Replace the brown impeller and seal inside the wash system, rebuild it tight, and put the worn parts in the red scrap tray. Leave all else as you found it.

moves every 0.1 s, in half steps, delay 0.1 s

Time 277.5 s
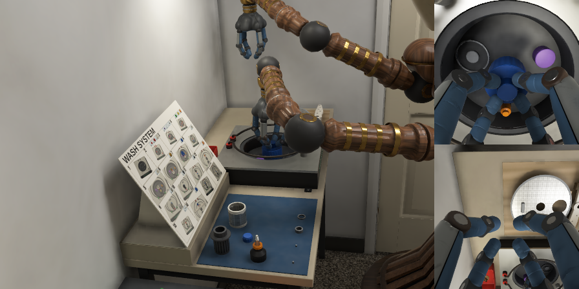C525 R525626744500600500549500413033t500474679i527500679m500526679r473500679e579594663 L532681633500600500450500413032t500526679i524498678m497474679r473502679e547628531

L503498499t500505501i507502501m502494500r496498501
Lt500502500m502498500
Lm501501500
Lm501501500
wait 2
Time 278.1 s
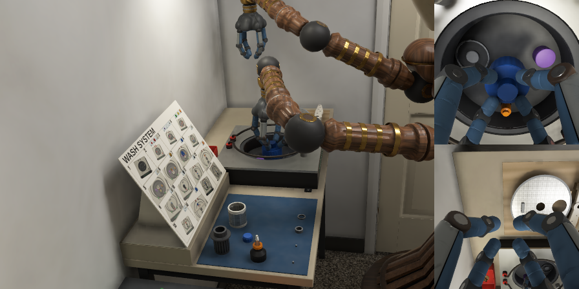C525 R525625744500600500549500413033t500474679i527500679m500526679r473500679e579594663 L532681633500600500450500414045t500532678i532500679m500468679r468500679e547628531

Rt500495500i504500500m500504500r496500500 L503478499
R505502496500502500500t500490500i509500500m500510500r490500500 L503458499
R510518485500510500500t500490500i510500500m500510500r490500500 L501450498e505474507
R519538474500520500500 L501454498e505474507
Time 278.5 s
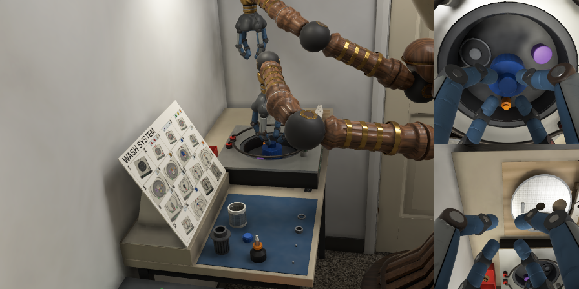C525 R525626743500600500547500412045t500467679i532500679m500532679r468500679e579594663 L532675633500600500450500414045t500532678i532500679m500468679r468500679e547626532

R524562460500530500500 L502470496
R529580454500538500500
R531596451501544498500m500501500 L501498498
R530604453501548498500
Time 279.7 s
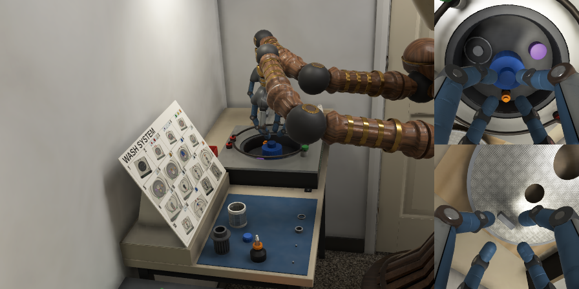C525 R536678726500600500474500403054t500463679i537500679m500537679r463500679e572622629 L532670633500600500450500414045t500532678i532500679m500468679r468500679e548622532

hold
hold
R501514498500502500500
R501528498
R502532501
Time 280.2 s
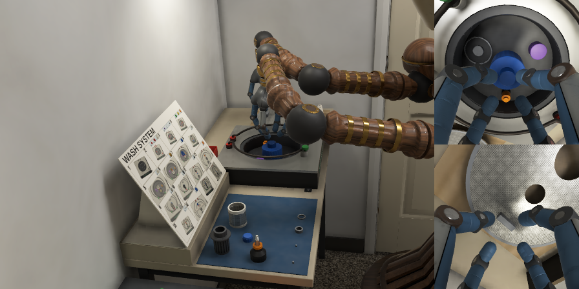C525 R536680726500600500473500404054t500463679i537500679m500537679r463500679e571623629 L532670633500600500450500414045t500532678i532500679m500468679r468500679e548622532

R502528501
R502524501500502500500
R501518498
R503510499
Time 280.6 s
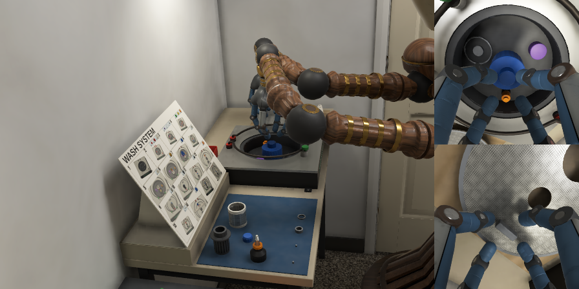C525 R536687726500600500473500404054t500463679i537500679m500537679r463500679e571627629 L532670633500600500450500414045t500532678i532500679m500468679r468500679e548622532

hold
hold
Rt500503500i498500500m500497500r503500500
Rt500505500i496500500m500495500r505500500
Rt500505500m500495500r505500500
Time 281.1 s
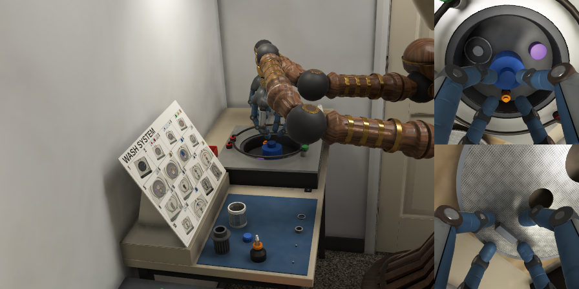C525 R536688726500600500472500404053t500464679i537500679m500537679r463500679e571627628 L532670633500600500450500414045t500532678i532500679m500468679r468500679e548622532

Rt500505500i495500500m500495500r506500500
Rt500505500i495500500m500495500r506500500
Rt500505500m500495500r506500500
Rt500505500i495500500m500495500r506500500
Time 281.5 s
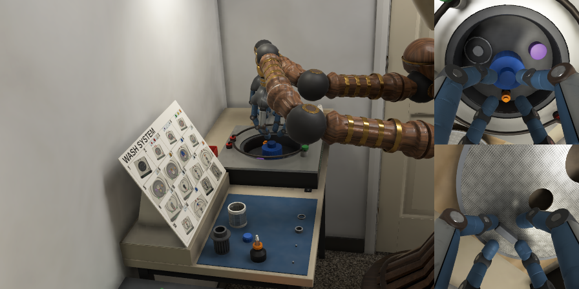C525 R536688726500600500472500404041t500470679i531500679m500531679r470500679e571628628 L532670633500600500450500414045t500532678i532500679m500468679r468500679e548622532

Rt500499500i495500500m500498500r506500500
Ri495500500m500500499r506500499
Ri495500500m500500499r506500499
Ri495500500r506500500
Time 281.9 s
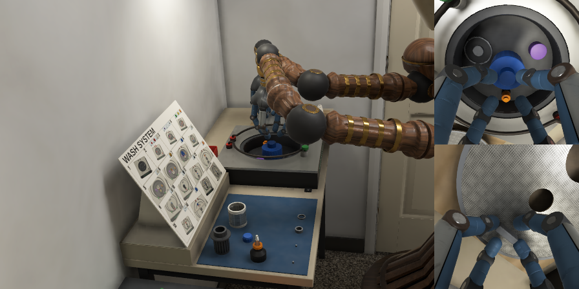C525 R536688726500600500472500404038t500471679i526500679m500529679r477500679e571627628 L532670633500600500450500414045t500532678i532500679m500468679r468500679e548622532

Ri495500500
Ri495500500r505500500
Ri495500500r506500500
Ri495500500r506500500
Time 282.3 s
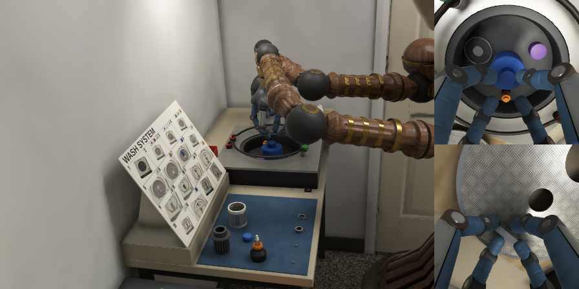C525 R536688726500600500472500404039t500471679i520500679m500529679r483500679e571627628 L532670633500600500450500414045t500532678i532500679m500468679r468500679e548622532

Ri495500500r506500500
Ri495500500r500500499
Ri495500500
Rt500506497i492500495m500492496r512500494
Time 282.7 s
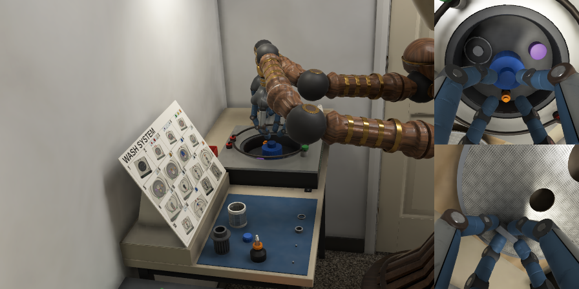C525 R536688726500600500472500404039t500470679i515500679m500529679r486500680e571627628 L532670633500600500450500414045t500532678i532500679m500468679r468500679e548622532

Rt500518491i477500484m500475487r529500483
Rt500527484i464500470m500462476r542500469
Rt500522488i468500476m499468481r536500474
Rt500520489i471500479m499472484r532500477
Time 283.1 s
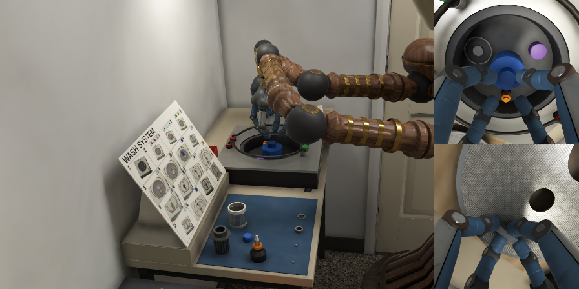C525 R536688726500600500472500404034t500473678i513500678m501527678r488500679e571628628 L532670633500600500450500414045t500532678i532500679m500468679r468500679e548622532

hold
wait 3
R502498501
hold
hold
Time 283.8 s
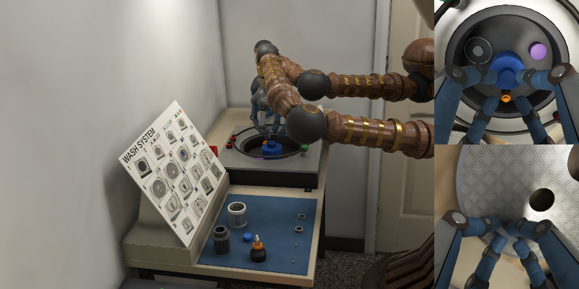C525 R536688726500600500472500404033t500473678i513500678m501526677r488500679e571628628 L532670633500600500450500414045t500532678i532500679m500468679r468500679e548622532

hold
L499496477
R501494498 L493492453
R502474496 L490488429e509494437
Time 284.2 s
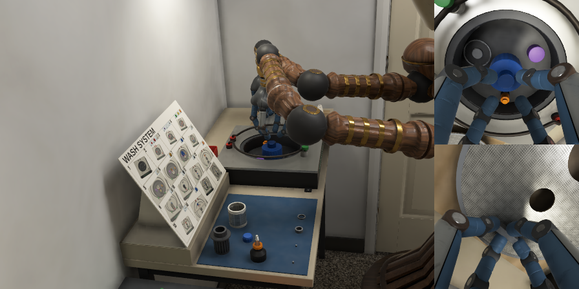C525 R536688726500600500472500404033t500473678i513500678m501526677r488500679e571628629 L531670630500600500450500414045t500532678i532500679m500468679r468500679e548622531

R501452494r533500476 L487484414e522466421
R499432481 L486480399e527466412
R496420466t501521488i469500477m499470482r535500474 L485478392e526488409
R487424443500498500500t501524486i466500474m499467479r539500470 L483480389e526504409
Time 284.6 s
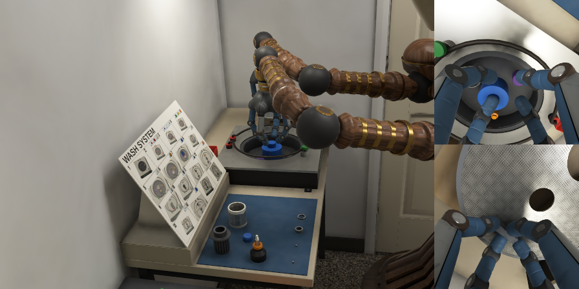C525 R535677723500600500472499404033t500473678i513500678m501526677r488500679e572623628 L528666610500600500450500414045t500532678i532500679m500468679r468500679e553616513

R483438425t501527484i463500470m499463476r542500466 L481482388e528508413
R479454412t501528483i461500468m499462474r543500463 L481482388e532506419
R478468406 L483482391e534506423
R479480405t501527483 L483482391497500501500e541492427
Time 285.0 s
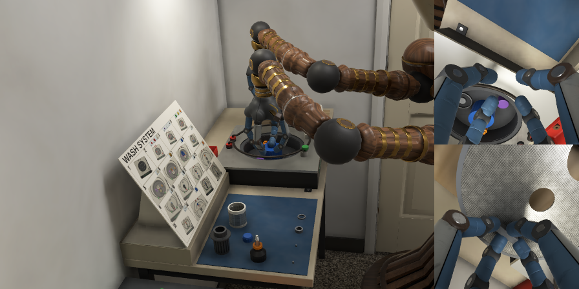C525 R531665706499600500473500404033t500474678i513500678m501526677r489500679e577617617 L524663585500600501450501414045t500532678i532500679m500468679r468500679e560617493

R479490405e531492442 L483480391e554470429
R478496402498498499500e536480445 L483480391e553476435
R478496402e535488448 L485480392e546496440
R478498402500498500500e531504451 L484482398e537508447
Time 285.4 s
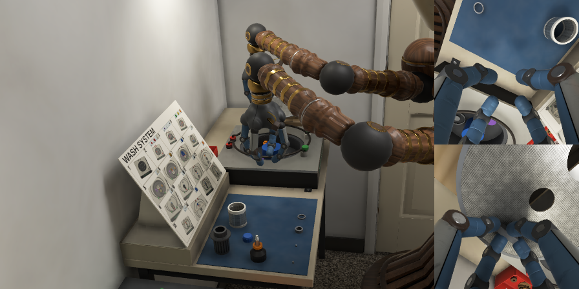C525 R526663684500600500474500403033t500474678i513500678m501526677r489500679e585615603 L520659560500600501450500414045t500532678i532500679m500468679r468500679e572613476

R477500404 L485484406e534508457
R477502404 L487486423e526506469
R479504405 L492488443e519504478
R479510405498498499500 L498492474
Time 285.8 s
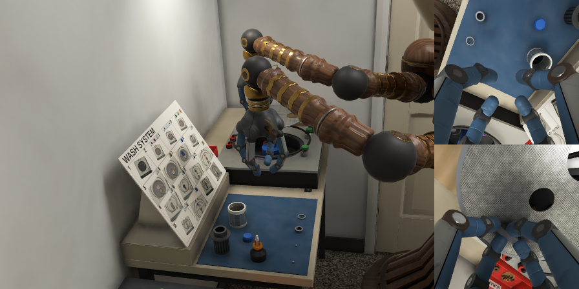C525 R520663662500600501474501403033t500474678i513500678m501526677r489500679e592616592 L516656541500600501450500414045t500532678i532500679m500468679r468500679e580614465

R478516406
R482526415 L503498504
R485534431
R491538454
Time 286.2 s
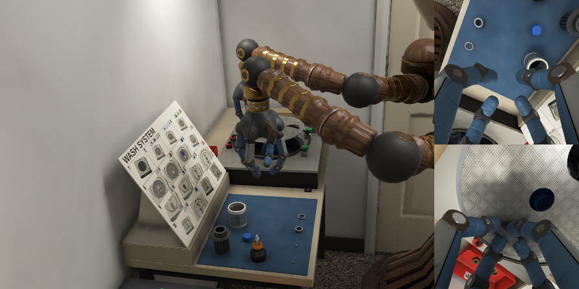C525 R515668642500600501475501403033t500474678i513500678m501526677r489500679e598620584 L516655539500600500450500414045t500532678i532500679m500468679r468500679e582614463

R496534478t501527484r544499463
R501520494t501527484
Rt501527483i461501468
R504498502t501527483
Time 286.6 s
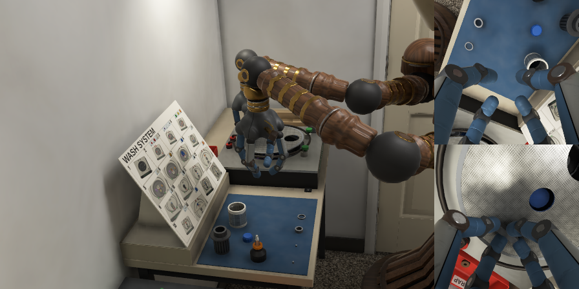C525 R514674637500600500475500403033t500474678i513500678m501526677r489500679e600624580 L516655539500600500450500414045t500532678i532500679m500468679r468500679e582614464

Rt501527483r544499462
Rt501527484m498461474 L502498501
Rt502527484i461500469
R503500504t502527484 L503498504
Rt502527484
R503498504t502527484 L503496504
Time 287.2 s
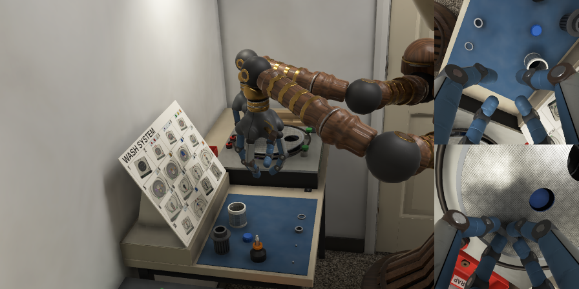C525 R514674637500600500475500403033t500474678i513500678m501526677r489500679e600624580 L516655539500600500450500414045t500532678i532500679m500468679r468500679e582614464

Rt502527484
Rt502527484
Rt502527484
R504500502t502527484
R503502504500502500500t502527484
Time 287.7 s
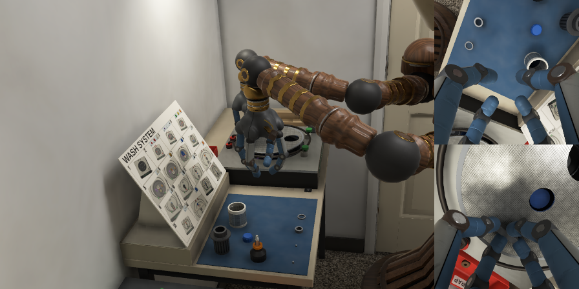C525 R514674637500600500475500403033t500474678i513500678m501526677r489500679e600624581 L516655539500600500450500414045t500532678i532500679m500468679r468500679e582614464

R503506504t502527484
R503508504t502527484
R502508501t502527484
R502508501t502527484
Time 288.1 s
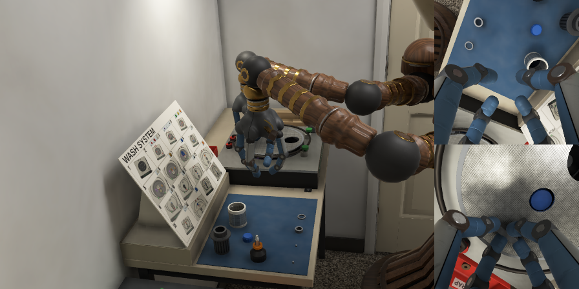C525 R514676638500600500474500403033t500474678i513500678m501526677r489500679e600625580 L516655539500600500450500414045t500532678i532500679m500468679r468500679e582614464

R504508502t502527484
R504508502t502527484
R502508501t502527484
R502510501t502527484
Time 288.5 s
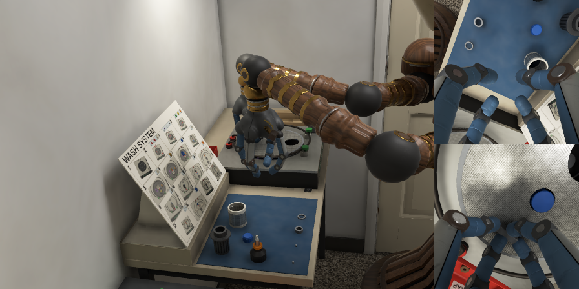C525 R514679638500600500474500403033t500474678i513500678m501526677r489500679e600626580 L516655539500600500450500414045t500532678i532500679m500468679r468500679e582614464

R504510502t502527483i461501468
R504508502t502527483
R502506501t502527483
Rt502527484
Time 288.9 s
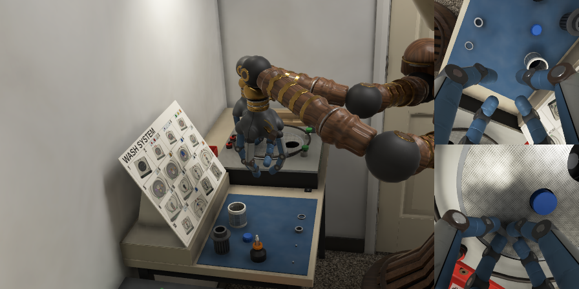C525 R514680638500600500474500403033t500474677i513500678m501526677r489500679e600627580 L516655539500600500450500414045t500532678i532500679m500468679r468500679e582614464

Rt502527484
Rt502527484 L501500503
Rt502527484
Rt501514493i478500486m499479489r525499484
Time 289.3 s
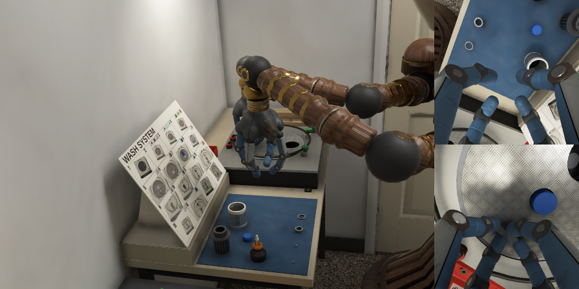C525 R514680638500600500474500403033t500474678i513500678m501526677r489500679e600627580 L516655539500600500450500414045t500532678i532500679m500468679r468500679e582614464

R504500502t500500499i499500500m500499500r501500500
R504498502t500499500i501500500m500501500r499500500
Rt500499500i501500500m500501500r499500500
R502498501t500499500i501500499m500501499r499500499
R502496501t500498499i502500499m500502499r498500499
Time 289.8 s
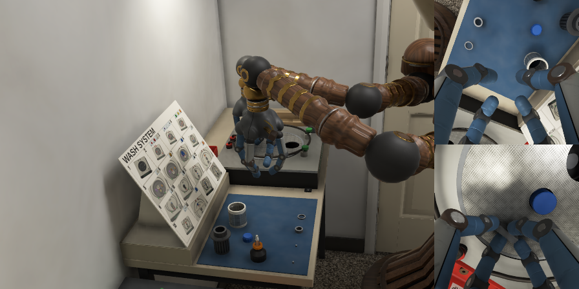C525 R514680638500600500474500403037t500471678i515500679m501528678r487500680e600627580 L516655539500600500450500414045t500532678i532500679m500468679r468500679e582614464

Rt500490500i514500499m499509500r487500499
Rt500487501i523500500m499513501r476500499
Rt500491501i519500501m499510501r478500500
Rt500498501m500504501r486500501
